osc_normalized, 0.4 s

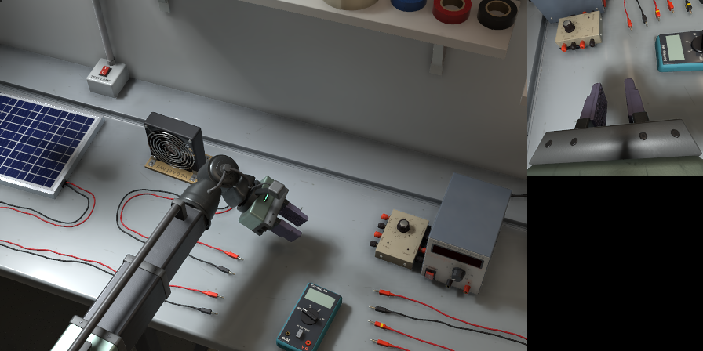R 686 -235 73, 0 -85 -53, -100 1 -1, 28. Base. Camera -148 -539 1367, 57 25 -79, 35 -94 -4

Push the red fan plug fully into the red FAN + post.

[-0.266, 0.475, -0.041, 0.074, 0.000, -0.151, 0.41, 0.000, 0.000, 0.000]
